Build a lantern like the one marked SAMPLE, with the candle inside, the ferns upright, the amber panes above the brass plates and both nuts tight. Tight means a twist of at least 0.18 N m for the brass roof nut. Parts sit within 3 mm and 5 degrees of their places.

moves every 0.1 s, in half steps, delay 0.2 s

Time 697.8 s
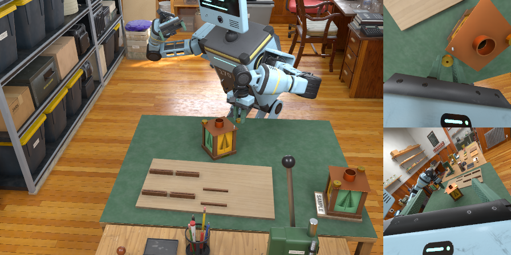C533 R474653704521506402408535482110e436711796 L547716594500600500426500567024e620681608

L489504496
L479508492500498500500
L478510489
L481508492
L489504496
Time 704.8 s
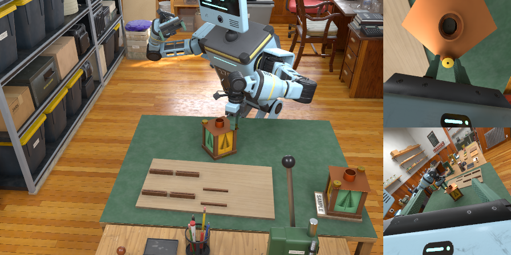C533 R474653704521506403408535482110e437711796 L542722592500600500529500596033e616685607

L500502500500392500500e502492502
L500498500500394502500
L500498500500394502500
L500500500502394500500
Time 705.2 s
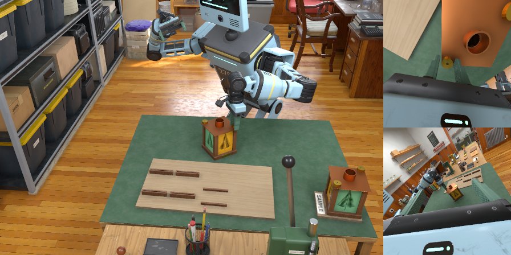C533 R474653704521506402408535482110e437711796 L542723592500600500451500587033e616684607

L500502500502392500500
L500500500500394500500
L500500500500396500500e502490502
L500500500500394500500
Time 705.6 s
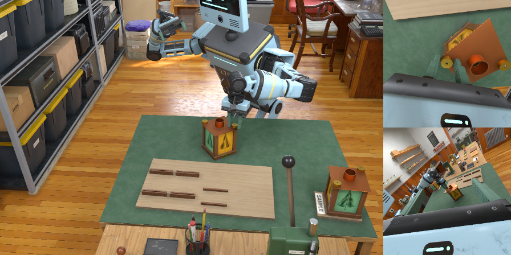C533 R474653704521506403408535482110e437711796 L542722592500600500403500525033e616684607

L500498500500392502500
L500500500500394500500
L500502500500394500500
L500500500500392500500
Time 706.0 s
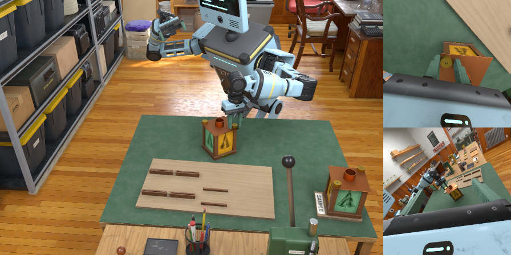C533 R474653704521506403408535482110e436711796 L542722592500600500414500448033e616683607

L500498500500392502500e500494500
L500500500500400502500e504486503
L500500500502434500500
hold
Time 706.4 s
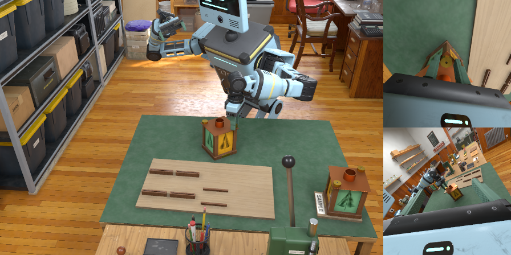C533 R474652704521506402408535482110e437711796 L542722592500600499478499403033e616681607

L500498498500496500500
L500500500498500500467
hold
hold
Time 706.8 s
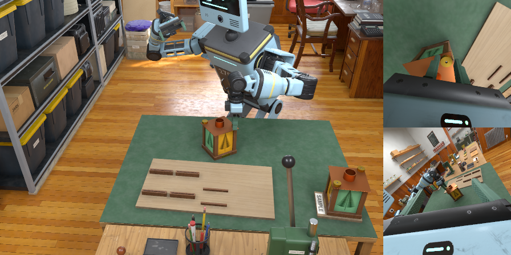C533 R474653704521506403408535482110e437711796 L542722592500600500498500400032e616681607

hold
hold
hold
L500500500500546500500
L500500500500590500500
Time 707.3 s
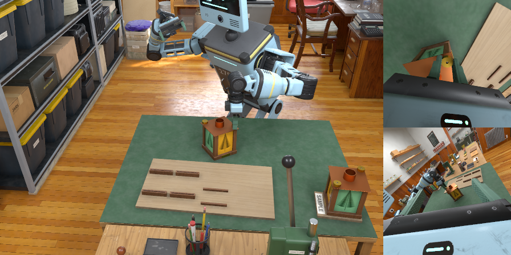C533 R474653704521506403408535482110e437711796 L542722592500600500498500400025e616681607

L500500500500604500500e500500500
L500500500500606500500
L500500500500606500500
L500500498500606498500
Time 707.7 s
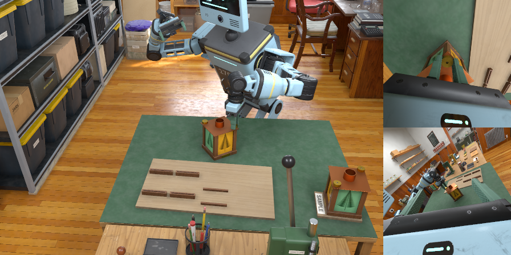C533 R474653704521506403408535482110e437711796 L542722592500600500439500421025e616682607

L500500498500608498500e496500499
L500500500498608500500
L500500500498606500500
L498500500500606498500e496500499
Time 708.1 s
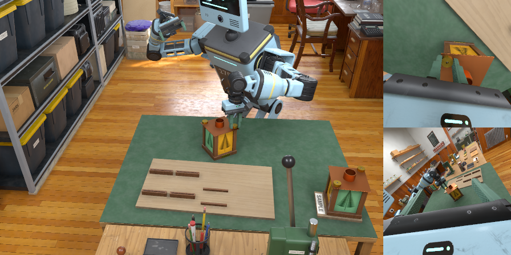C533 R474653704521506403408535482110e437711796 L543722592500600500401500489025e616683607

L498500500500608498500
L498500500498606500500
L500500500500606500500
L498500500500608500500e498500500
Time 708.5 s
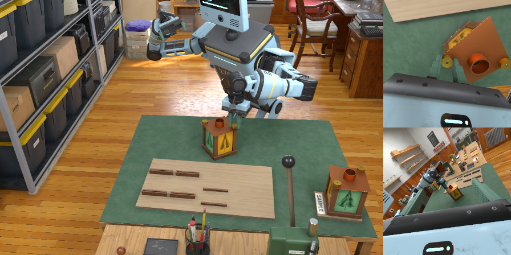C533 R474653704521506403408535482110e437711796 L543722592500600500423500564025e616683607

L498500502498608500500
L498500502498608500500
L498500502500606500500
L498502500500606500500e500496502
